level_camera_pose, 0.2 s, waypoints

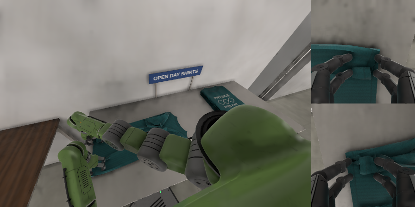R -416 717 324, 1 100 -1, 94 0 33, 44, tips 18 -30 147, 18 30 146, -18 30 147, -18 -30 147. L -352 717 157, 0 100 0, -94 0 -33, 43, tips 18 30 147, 18 -30 146, -18 -29 146, -18 30 147. Base. Head -34 46. Camera 1547, 0 72 70, 100 0 0
R396679331501600499594500533044t500500500i500500500m500500500r500500500 L412679289500600500406500467043t500500500i500500500m500500500r500500500 B500500500 E500500

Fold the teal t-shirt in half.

R396682331500600500594500534044t500501500 L412682289500600500406500467043t500499500
